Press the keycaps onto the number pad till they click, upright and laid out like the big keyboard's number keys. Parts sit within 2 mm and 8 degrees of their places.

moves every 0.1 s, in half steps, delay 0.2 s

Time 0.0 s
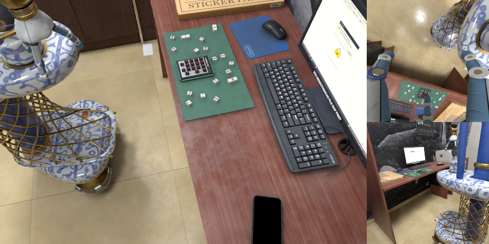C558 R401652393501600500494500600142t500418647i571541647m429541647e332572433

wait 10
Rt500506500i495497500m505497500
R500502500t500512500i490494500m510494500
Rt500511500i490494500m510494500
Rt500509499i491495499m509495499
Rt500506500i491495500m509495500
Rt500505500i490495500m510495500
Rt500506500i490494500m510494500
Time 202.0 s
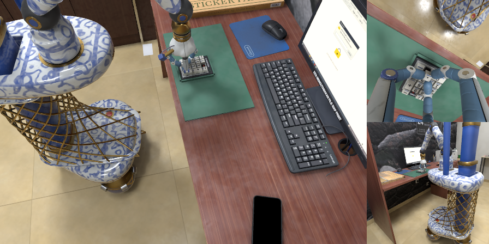C558 R488718441500600500479500598015t500485632i514508632m486508632e436593434

R500508500
hold
R500502500
hold
hold
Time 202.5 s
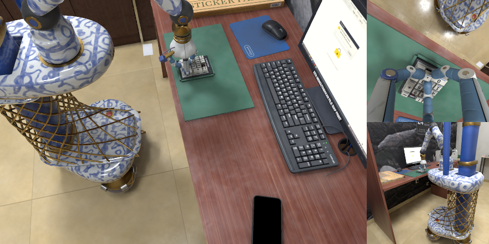C558 R488719441500600500478500598015t500485632i514508632m486508632e437594434

hold
R500500500
hold
Ri492496494
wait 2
Rt500502499i496498497m504498498
Rt500501500i500500501m501500500
Rt500499500i501501500m499501500
Rt500498500i502501500m498501500
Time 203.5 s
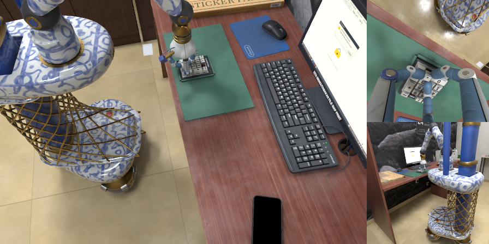C558 R488719441500600500478500598015t500485632i514508632m486508632e437594434

Rt500497500m497501500
Ri502501500m498501500
Rt500498500i501501500
hold
Rt500499500
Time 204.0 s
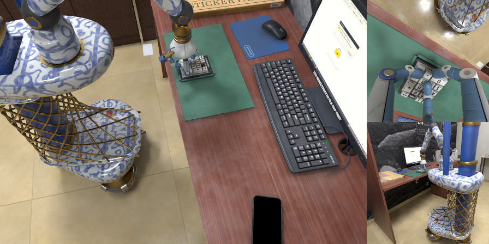C558 R488719441500600500478500598022t500481632i517509633m483509633e437594434

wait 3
R500496500t500505500i496498500m504498500
R500494500
Rt500505500i496497500m504498500
Rt500504500i495497500m505498500
Rt500504500m504498500
Rt500504500i495498500m504497500
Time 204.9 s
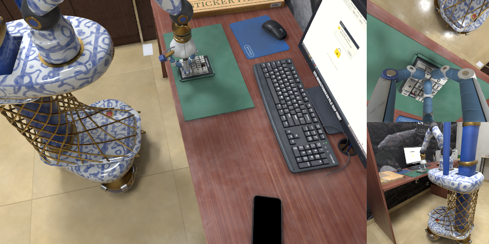C558 R488719441500600500478500598013t500486632i513507633m487508633e437593434

R500502500t500504500i495497500m504497500
R500506500t500504500i495497500m504497500
R500512500t500505500i495497500m505497500
R498516499t500500499i499499499m501500499
R498524499t500507495i490494492m510495492
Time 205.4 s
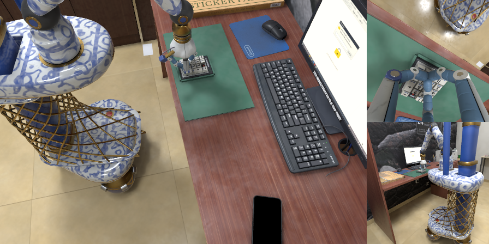C558 R488719441500600500478500598000t500492633i506504633m492504633e437594434

R498528499t500514489i481489483m519490483
R498532499t500519486i476486477m524487477
R500532500t500517488i478487479m522488480
R500534500i478487480
hold
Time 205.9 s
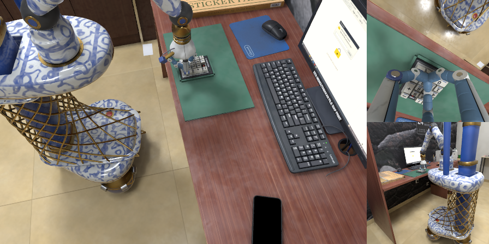C558 R488720441501600500478500598000t500494630i505504630m494503630e438594434

hold
R500510500t500515490i480488482m520489483e504502508
R500490500t500507496i489493492m511494492
R497478500500502500500t500492501i505502500m496503500
R494466498500506500500t500486503i512506502m489507502
R485454489500514500500i512507502
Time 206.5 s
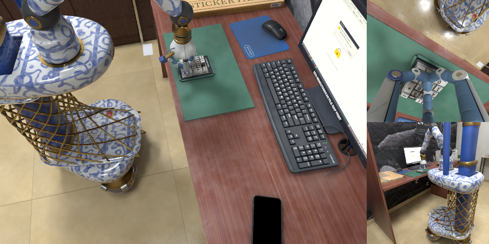C558 R488719441500600500478500598000t500494631i505503631m494503631e436593435

R474444481500518500500t500492501
R460440471500522500500
R450442464500522500500
R440444457500524500500
R430448449500524503500
